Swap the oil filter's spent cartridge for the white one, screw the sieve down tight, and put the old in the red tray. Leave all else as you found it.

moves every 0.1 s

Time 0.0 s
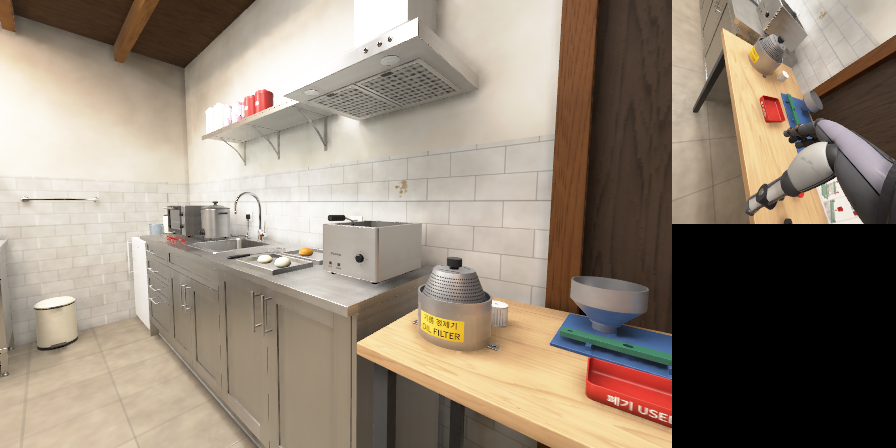C504 R619520280500600500515500599081t513490603i518589604m503590605r489590602e568529247 E508504

R499499500
R499498500
R499496500e500497500
R499492500e499492501
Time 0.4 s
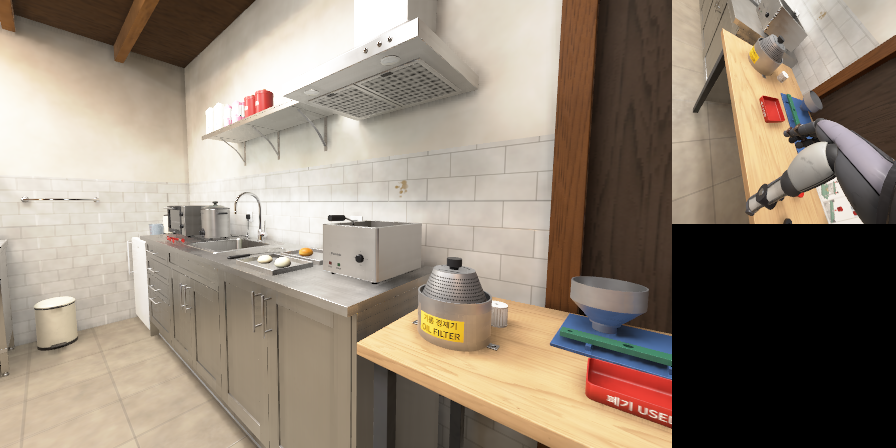C504 R619520280500600500515500599081t513490603i518589604m503590605r489590602e569529246 E508504

R499488500e498487501
R499483500e499483500
R499479501e500479500
R499474500e501476499
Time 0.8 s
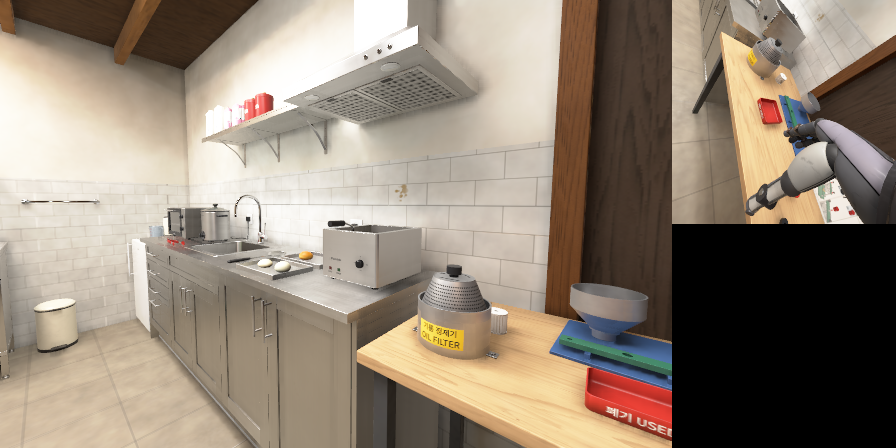C504 R619520280500600500515500599081t513490603i518589604m503590605r489590602e569530247 E508504

R499470500e505475498
R499466500e512477494
R499466500e515478493
R499468500e510476495
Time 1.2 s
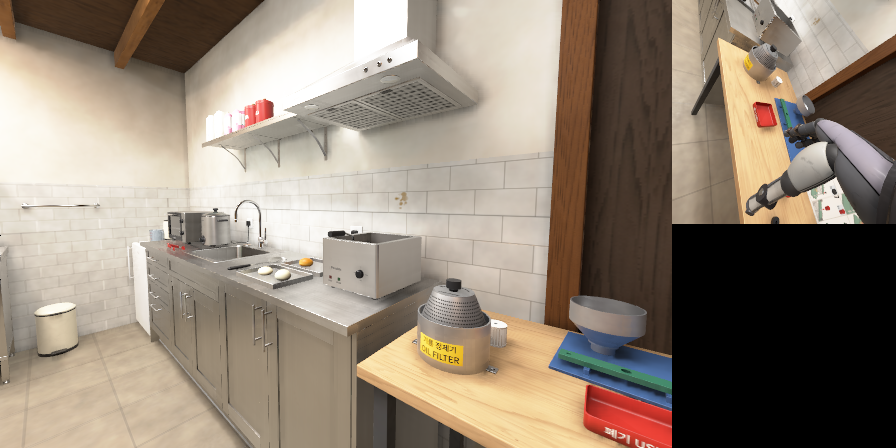C504 R619519280500600500515500599081t513490603i518589604m503590605r489590602e571530245 E508504

R499470500e507475497
R498470500e503473499
R499471500e502473500
R499471500e501472500
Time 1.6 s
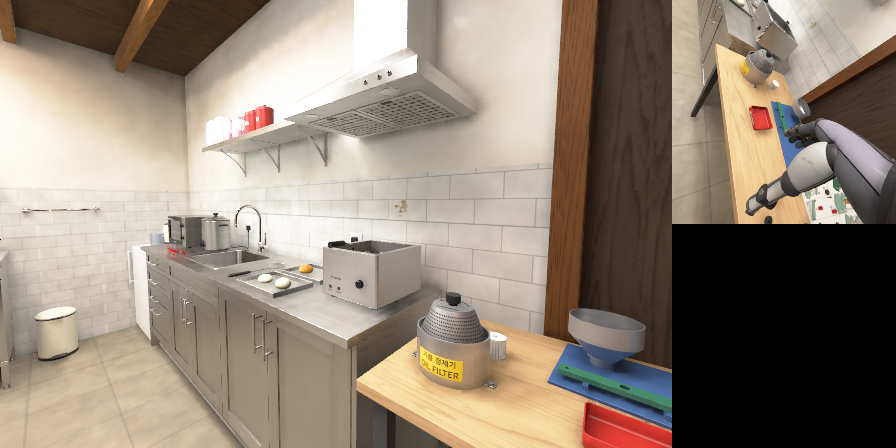C504 R619518280500600500515500599081t513490603i518589604m503590605r489590602e573532245 E508504

R499471500e502473499
R499472501e499472500
R499471500e502473499
R499472500e498471501
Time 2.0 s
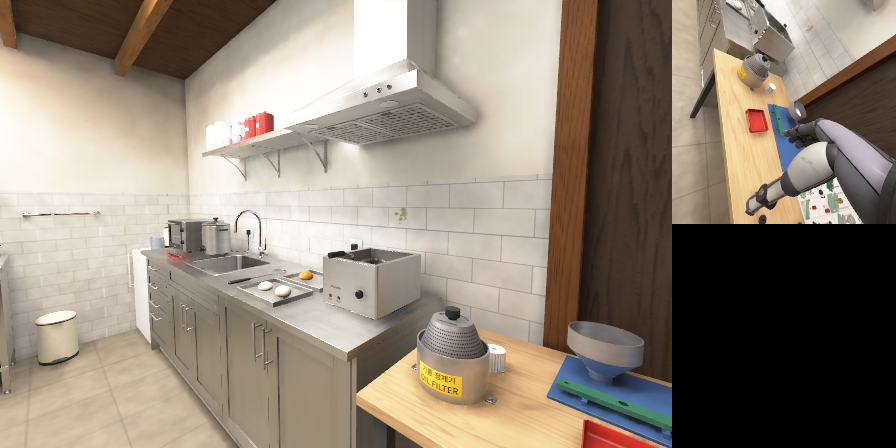C504 R619518280500600500515500599081t513490603i518589604m503590605r489590602e573532245 E508504

R498472500e497471502
R499471500e502473499
R499471501e499472500
R499470500e502472499
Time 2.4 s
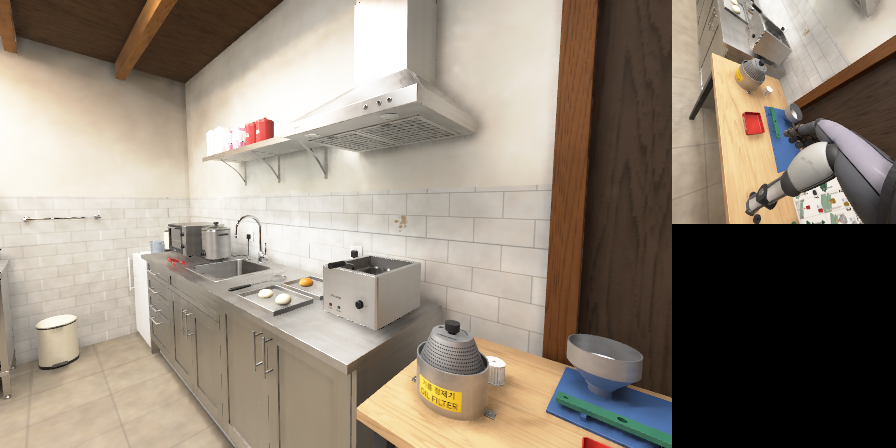C504 R619518280500600500515500599081t513490603i518589604m503590605r489590602e573532244 E508504

R499471500e498470501
R498470500e502472499
R498471500e499471500
R499471500e503473499
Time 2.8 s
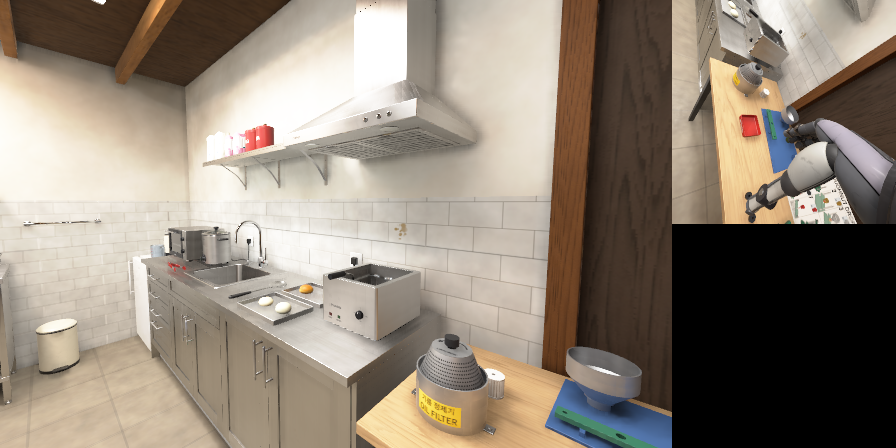C504 R619518280500600500515500599081t513490603i518589604m503590605r489590602e573532245 E508504

R499472500e500472500
R499473501e498472501
R499472501e500472500
R498471500e500472500
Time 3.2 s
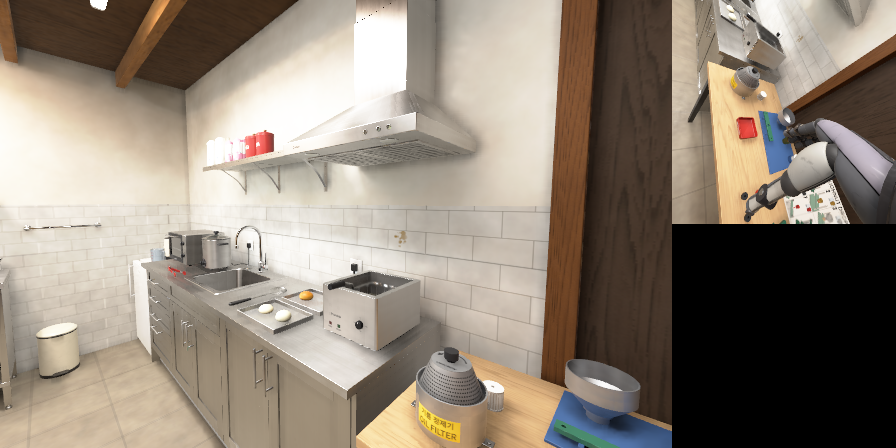C504 R619518280500600500515500599081t513490603i518589604m503590605r489590602e572531245 E508504

R498470500e503473499
R499471500e501472500
R499472500e498471501
R499471500e500472500
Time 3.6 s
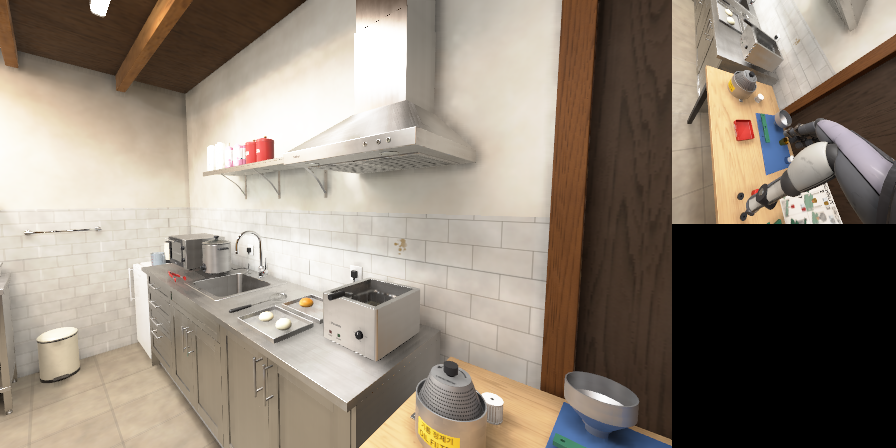C504 R619518280500600500515500599081t513490603i518589604m503590605r489590602e573532245 E508504

R498471500e500472500
R498471500e501472500
R499472500e500472500
R499472500e498471501
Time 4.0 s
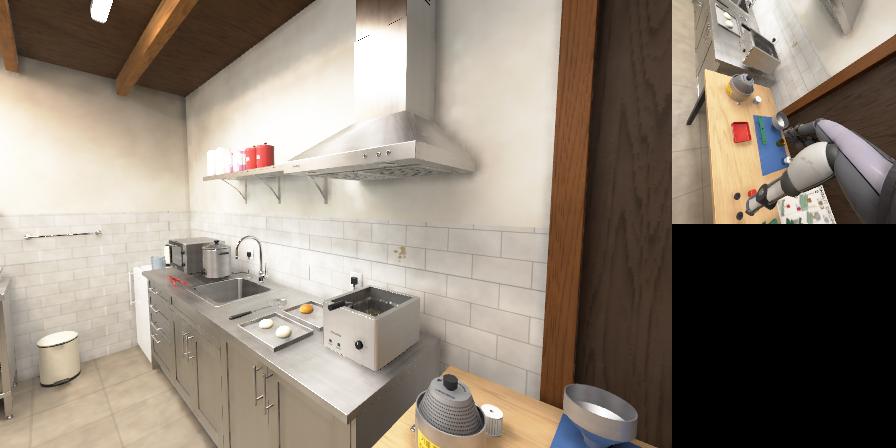C504 R619518280500600500515500599081t513490603i518589604m503590605r489590602e572530245 E508504

R498471501e499471500
R498472500e497470502
R498474500e492469504
R498478500e485467507
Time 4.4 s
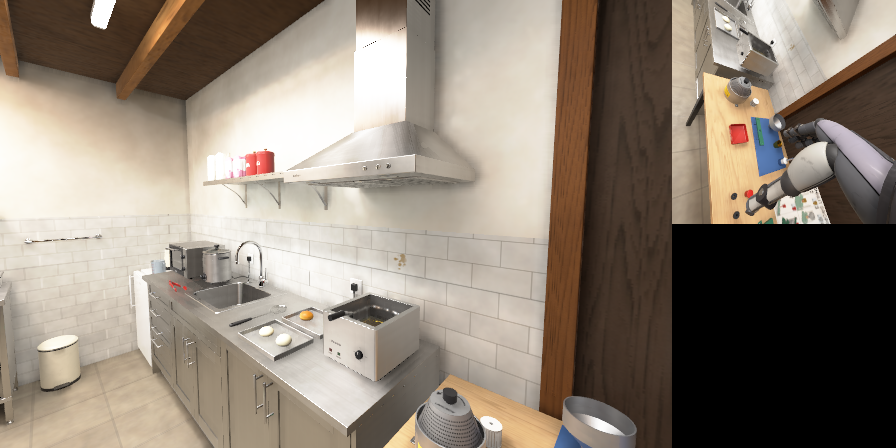C504 R619519280500600500515500599081t513490603i518589604m503590605r489590602e571530245 E508504

R498482501e488473506
R498487501e493482503
R499492500e499492501
hold
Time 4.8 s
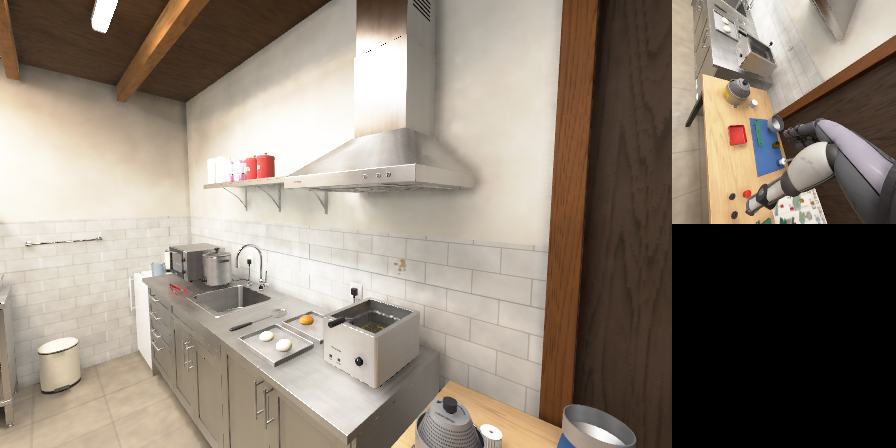C504 R619520280500600500515500599081t513490603i518589604m503590605r489590602e568529247 E508504

hold
hold
hold
hold
Ri501500500r500493501
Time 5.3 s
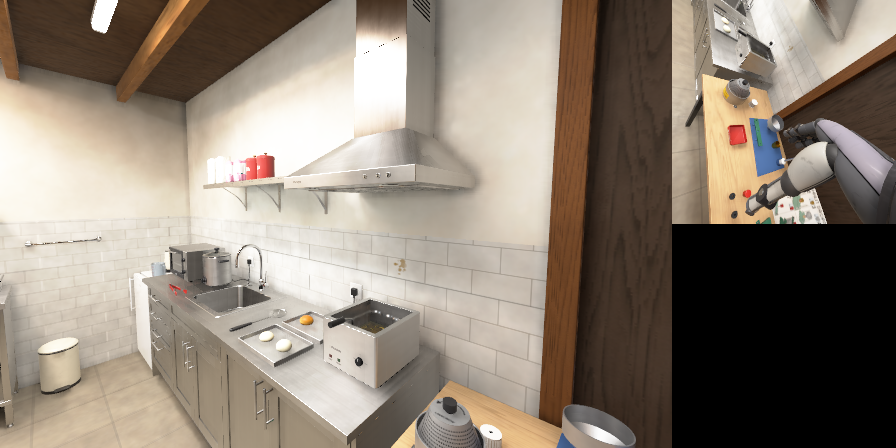C504 R619520280500600500515500599081t513490603i518589604m503590605r489590602e568529247 E508504

Rm501500500r500468497
Ri502500500m502500500r501447475
Rr502454458
Rr502476461
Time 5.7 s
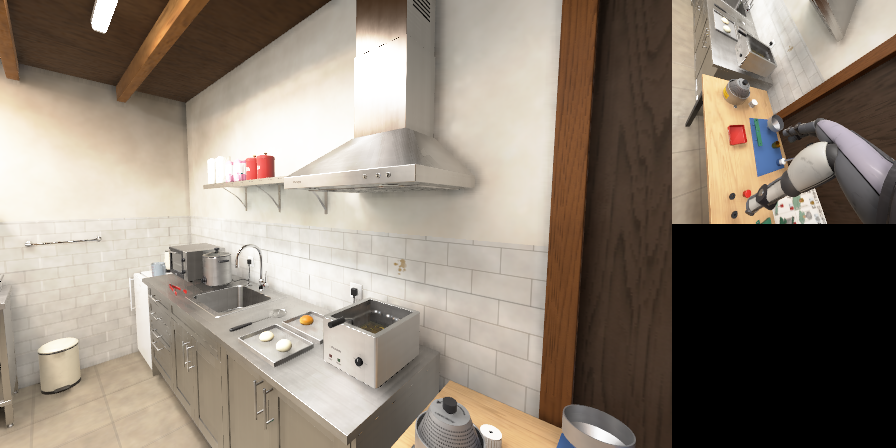C504 R619520280500600500515500599081t513490603i520589604m505590605r491535572e568529247 E508504

Rr501494478
hold
Rr500500495
R499500501
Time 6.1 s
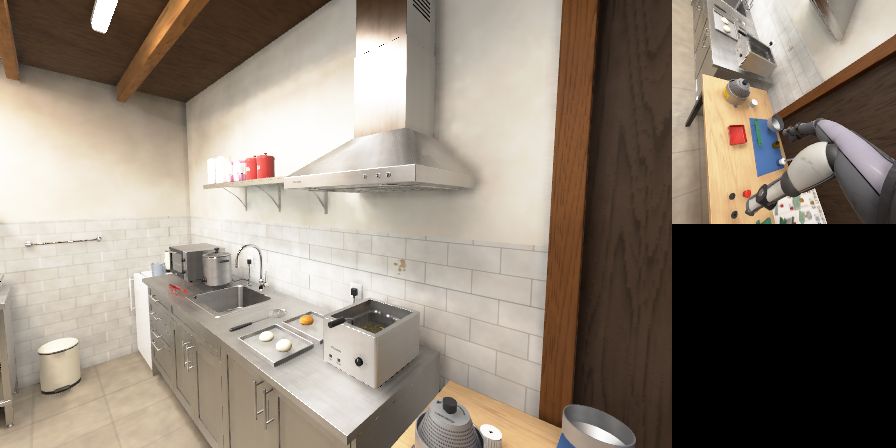C504 R619520280500600500515500599081t513489603i520589604m505590605r492533558e568529247 E508504

R500502502501499500500
R503507505501498500500
R507514508503497500500
R512522512504495500500
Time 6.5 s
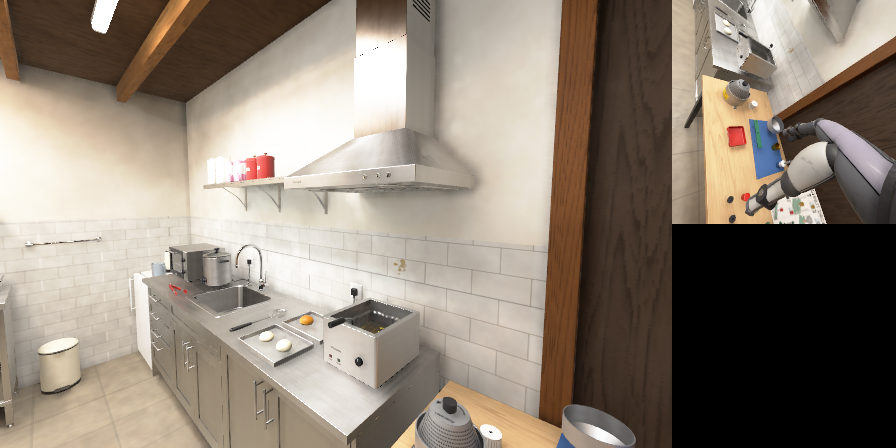C504 R621522282500600501513499599081t513489603i520589604m505590605r492534556e568529248 E508504

R515531514505495500500
R518541516505494500500
R518551516505495500500
R516560516504495500500e490503518
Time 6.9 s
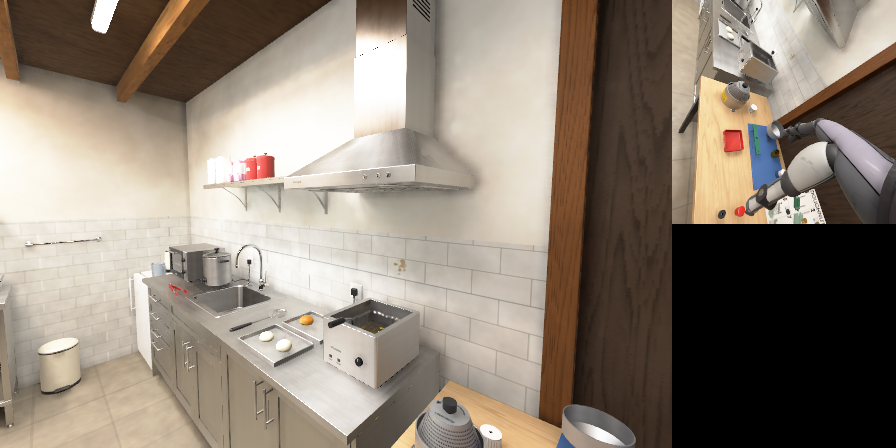C504 R626534287499600507507493600081t513489603i520589604m505590605r492534556e565529253 E508504

R513568513503496500500
R508575510501496500500
R503580505
R497582501498498499500
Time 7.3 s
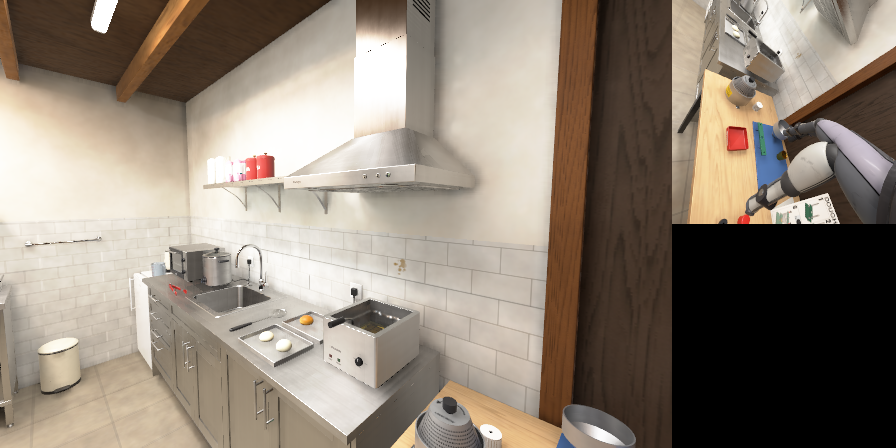C504 R630561290499600510502490600081t513489603i520589604m505590605r492534556e561531260 E508504

R492579496496499499500e487506519
R487574492495499499500e488506516
R485565489494500499500e490505514
R484555488494500499500
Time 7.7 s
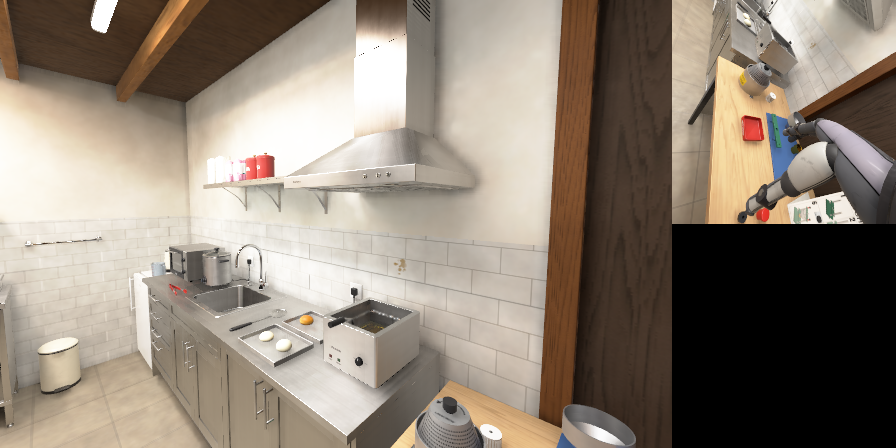C504 R628583288500600505501495600081t513489603i520589604m505590605r492534556e557533265 E508504

R486542489495500500500
R489529492496500500500
R493515495
hold
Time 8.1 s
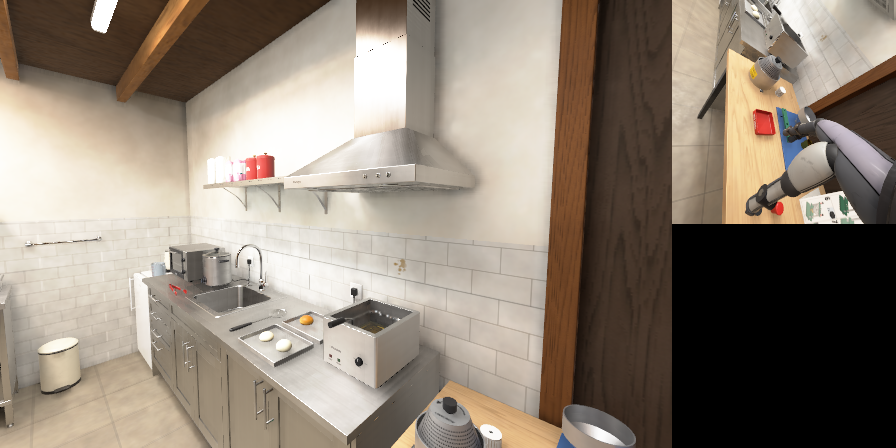C504 R624595285500600500501500600081t513489603i520589604m505590605r492534556e556534268 E508504

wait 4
R498499500
R498498500
hold
R498498500
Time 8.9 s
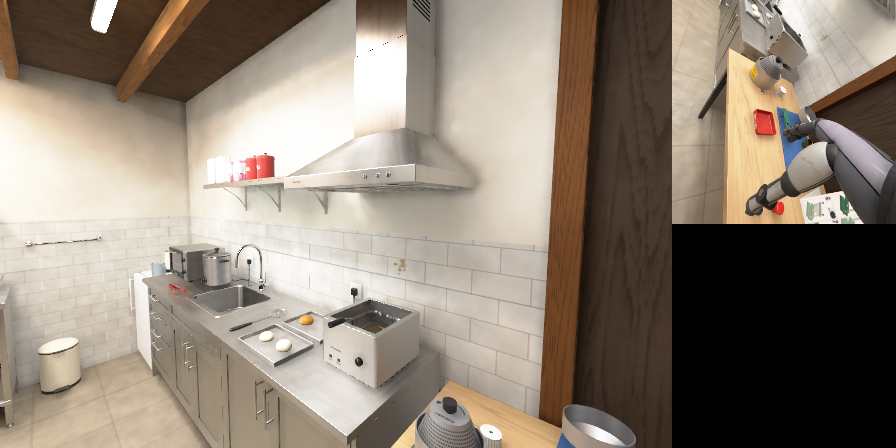C504 R624595285500600500501500600081t513489603i520589604m505590605r492534556e555534268 E508504

hold
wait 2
B503500503
B512499509
B523498518
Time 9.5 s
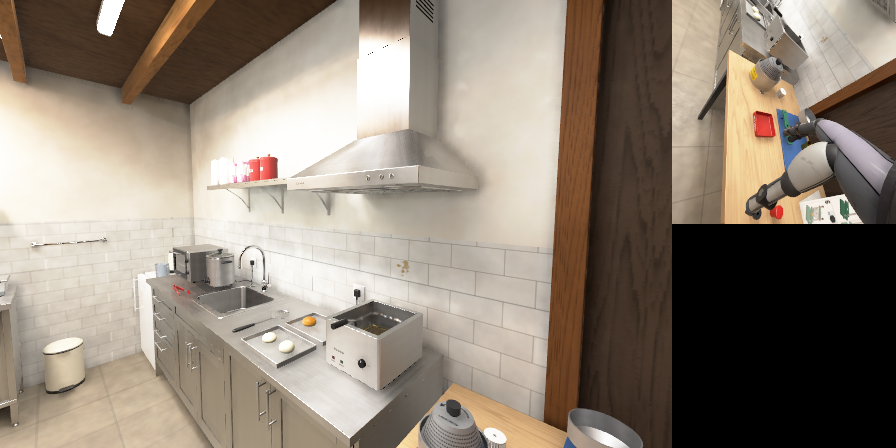C504 R624594286500600501501499600081t513489603i520589604m505590605r492534556e555534269 E508504

B535497527
B544497535
B553497541
B560497547
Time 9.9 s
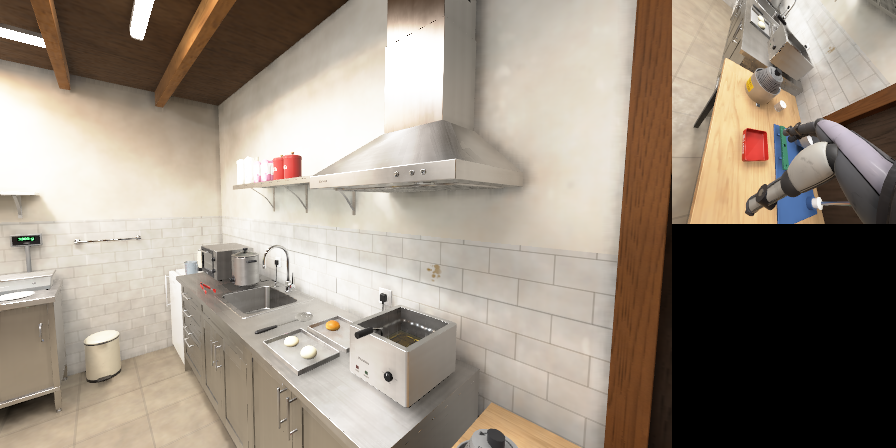C504 R624595286500600500501500600081t513489603i520589604m505590605r492534556e555534265 E508504

B566496552
B570496555
B571496556
B571497556
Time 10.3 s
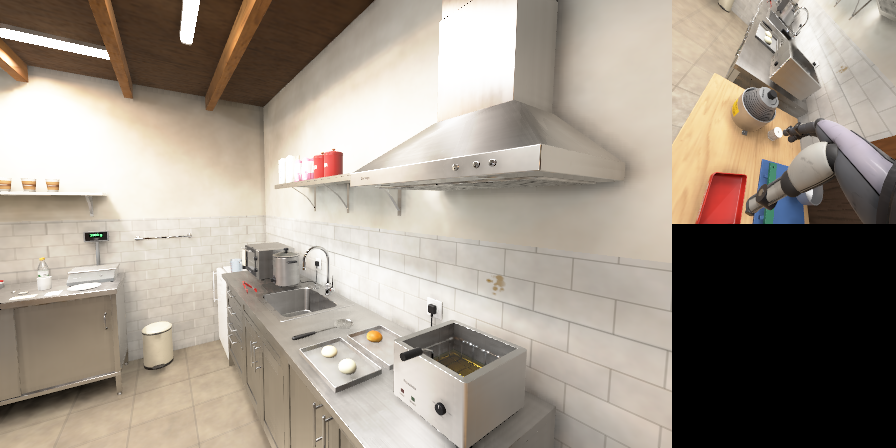C504 R623595285500600500501500600081t513489603i520589604m505590605r492534556e554534264 E508504

B569497555
B566497552
B560497548
B553497542
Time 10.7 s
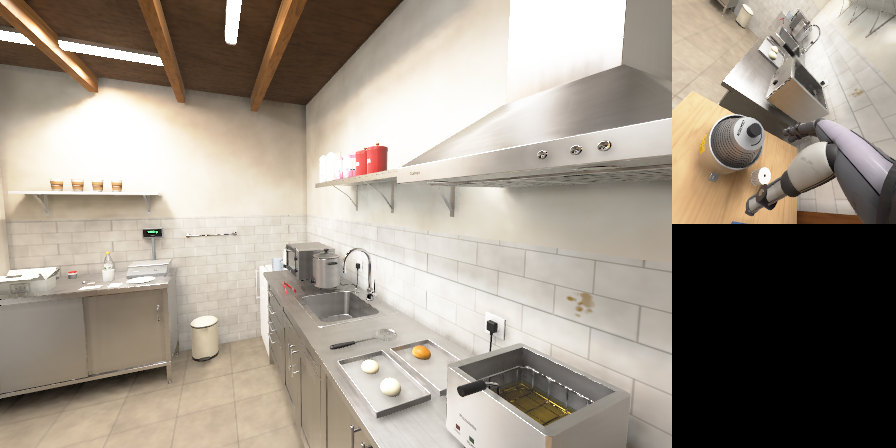C504 R623595285500600500501500600081t513489603i520589604m505590605r492534556e555534268 E508504

B544497535
B535497527
B524498519
B513499510
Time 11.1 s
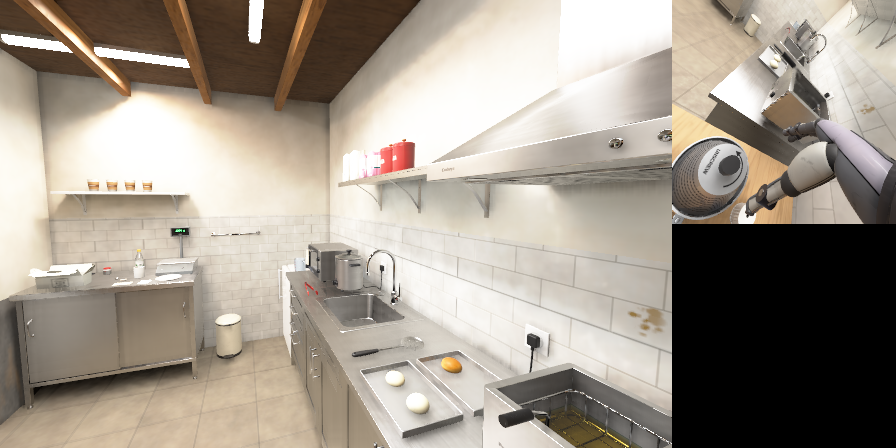C504 R623595285500600500501500600081t513489603i520589604m505590605r492534556e555534267 E508504

hold
hold
hold
hold
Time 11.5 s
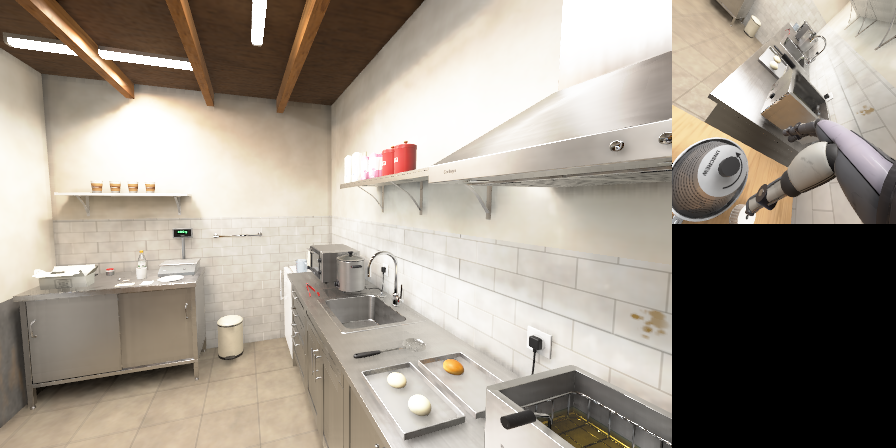C504 R624594285500600500501500600081t513489603i520589604m505590605r492534556e555534269 E508504

hold
hold
hold
hold
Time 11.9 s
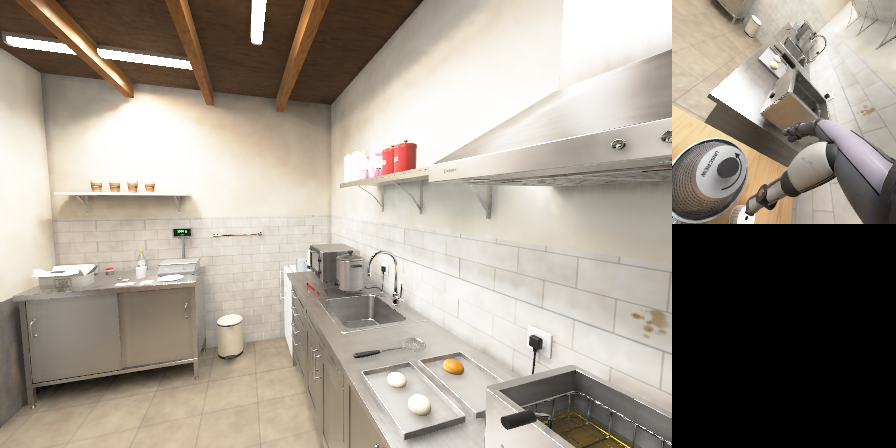C504 R624595285500600500501500600081t513489603i520589604m505590605r492534556e555534268 E508504

E497501
E482510
E455527
E421547
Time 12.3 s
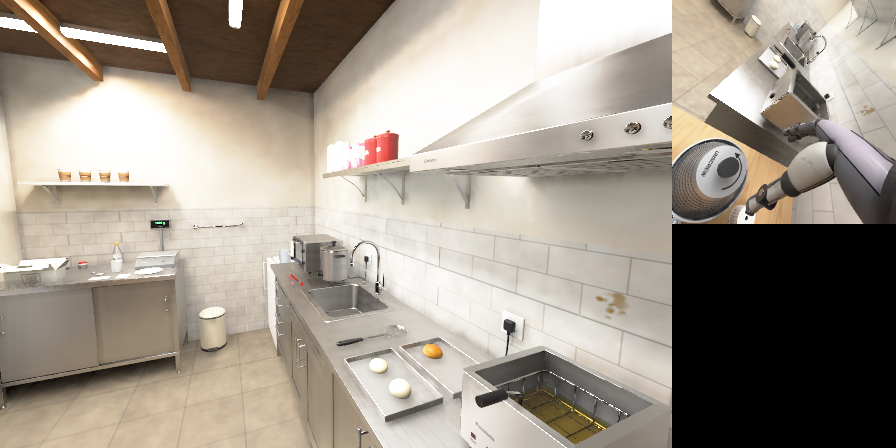C506 R620594292500600500495500600081t513489603i520589604m505590605r492534556e553533271 E505506

E388566
E362581
E348590
E345591
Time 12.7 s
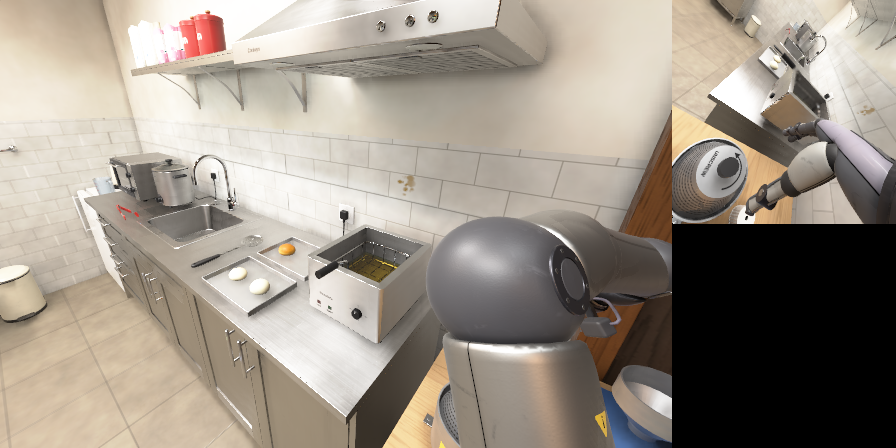C523 R575588343500600500447500585081t513489603i520589604m505590605r492534556e526527292 E476523

E356585
E377572
E409554
E445532
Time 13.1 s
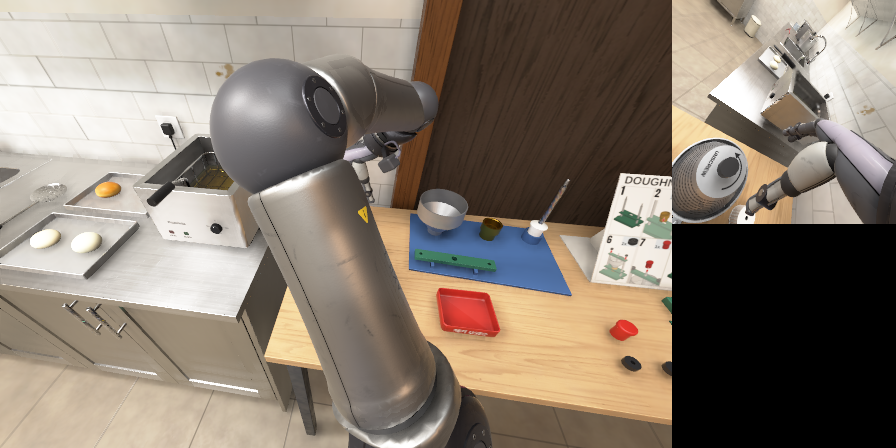C543 R501582369500600500409500542081t513489603i520589604m505590605r492534556e488521299 E443543

hold
hold
hold
hold
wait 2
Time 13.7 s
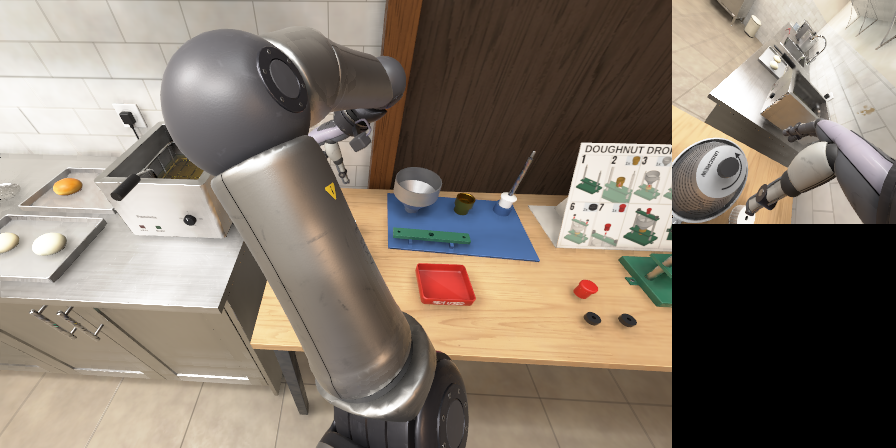C545 R493581369500600500407500537081t513489603i520589604m505590605r492534556e484520299 E439545

R499510498500513500500t500505501i500492501m500495500
R497522497500527500500t500512501i500485501m500488500
R495540495500538500500m500488500
R493552493500542500500t500512500i500496500m500488500
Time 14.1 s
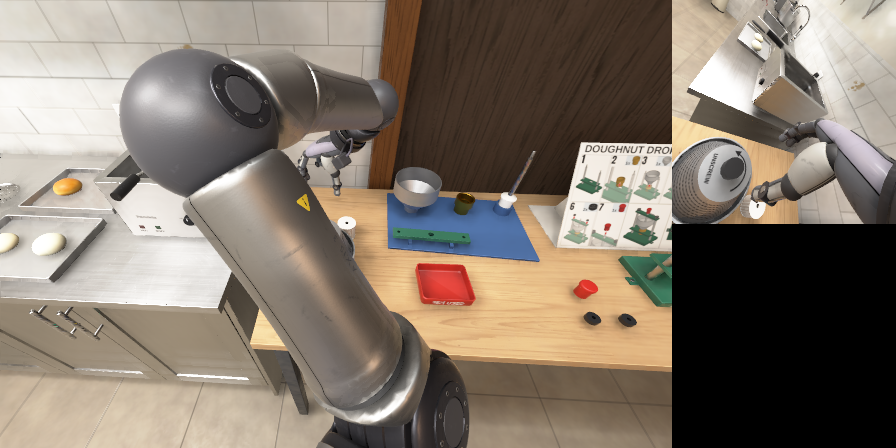C545 R491589368499600500421500561064t513500604i520575605m505578605r492534556e478522296 E439545

R494560493500542499500t500505500i500497500m500495500
R496561494500543499500t500502500i500499500m500499500
R498554495500543499500t500506500i500494500m500498500r500500499
R499545496500542500500t500502500i500498500
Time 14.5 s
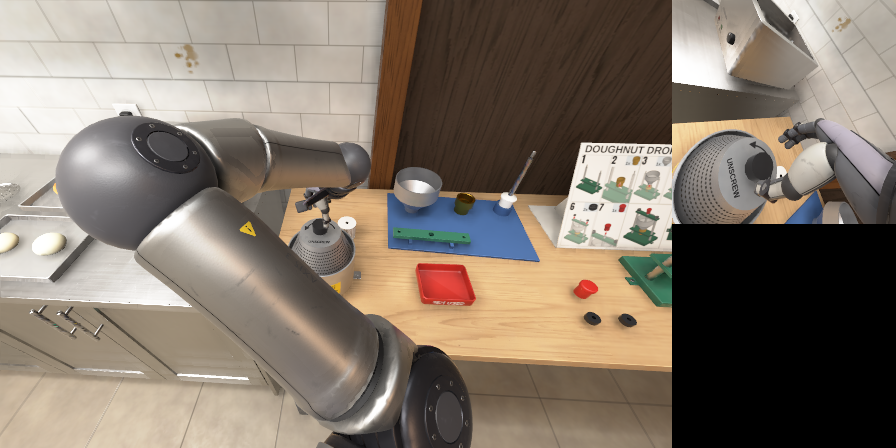C545 R490606367500600500453500588057t513505604i520573605m505575605r492534556e466531292 E439545

R500532497500536500500t500506500m500497500
R500521498501528500500t500499500i500501500m500499500
R500511499501519500500
R500505499500512500500
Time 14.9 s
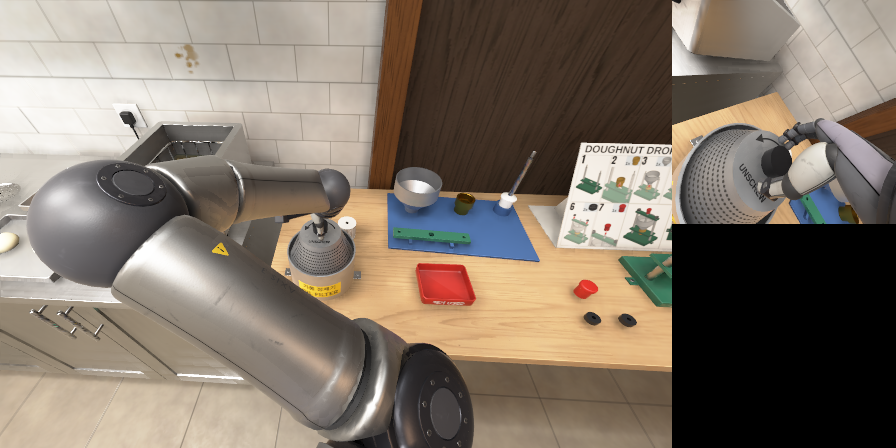C545 R490616367500600500489500599053t513507604i520572605m505572605r492534555e460537289 E439545

R500501499500506500500
hold
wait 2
R500499498500501500500t500508500i500492500m500492500
R500499497t500512500i500489500m500488500
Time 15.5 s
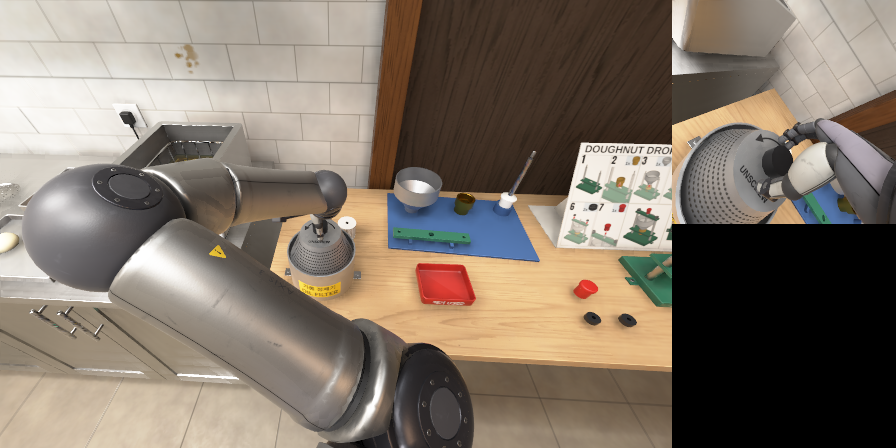C545 R490616367500600500492500600051t513507605i520571606m505571605r492534555e459537289 E439545

R500499497500502500500t500512500i500488500m500488500
R500499497t500511500i500488500m500488500
R500499498500502500500t500498500i500494500m500495500
R500499498500502500500t500504499i500497499m500497499
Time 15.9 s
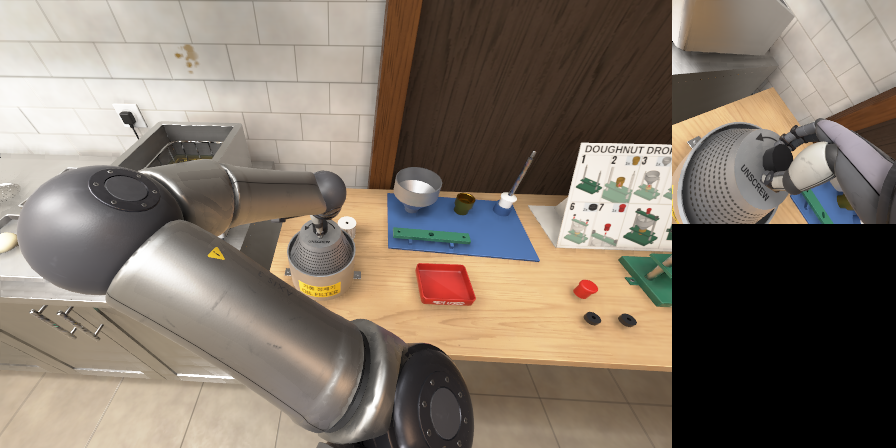C545 R490616366500600500494500600031t513516605i520560606m505560606r492534555e459537288 E439545

Rt501516496i499492498m500492497r500500498
Rt503529491i498488496m500488495
R500499498t503530490i498485496m499485494r500500497
Rt504531489i498483495m499483493
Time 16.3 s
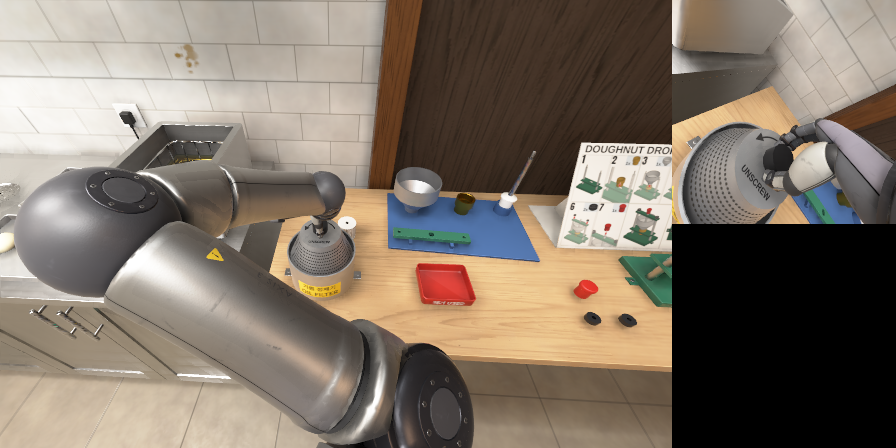C545 R490616366500600500496500600028t512518604i520559605m505560606r492534552e459537288 E439545

Rr500500498
Rr500500498
Rr500500498
hold
R501499498r500501498
hold
hold
Ri497483495r500501498
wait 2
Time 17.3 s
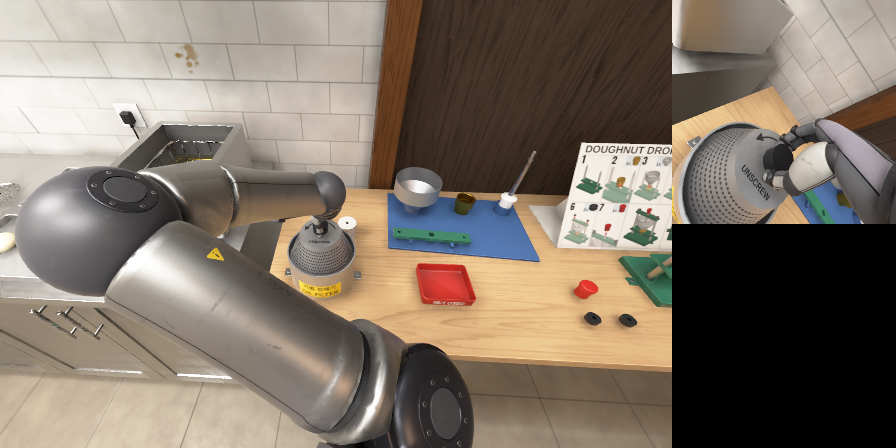C545 R491616366500600500496500600028t512518604i520559606m505560605r492535547e459537288 E439545

R501499498500489500500
R501499498500475500500
R501499498500456500500
R500499498500441500500e526493542
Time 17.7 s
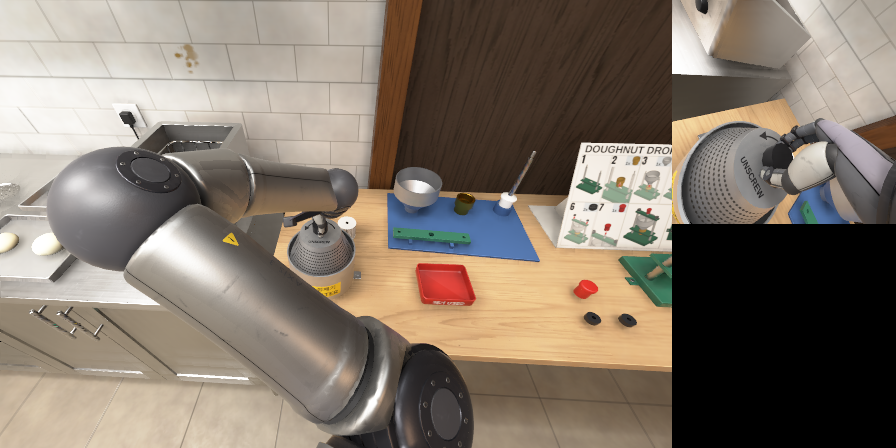C545 R491616366500600499467501594027t519519604i519560606m504558605r492535547e462536292 E439545

R499499498501430500500t498530489i499481494r500501500
R499499497501426500500t493529489m501486494
R498498497501424501500
R499498497500424501500t491529489
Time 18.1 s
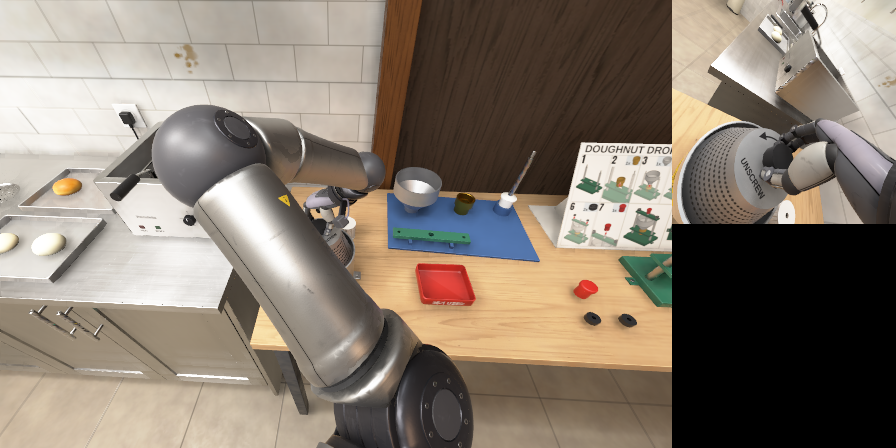C545 R490616366501600500409501541028t515518604i521558605m504558605r492536547e472535307 E439545

R500499498500425501500
R501499499500426501500t499530489i497484495
R501499499500426500500
R500499499500426500500
